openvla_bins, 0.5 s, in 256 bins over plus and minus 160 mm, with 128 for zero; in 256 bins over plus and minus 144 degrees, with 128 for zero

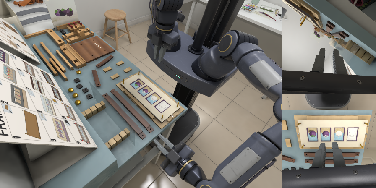R 74 -155 671, -7 64 76, 72 56 -40, 14. L 69 173 605, -57 -48 66, -67 74 -4, 16. Base. Camera 634, 7 -64 -77

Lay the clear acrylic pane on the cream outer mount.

128 128 128 128 128 128 32 99 143 105 116 118 136 37 128 128 128
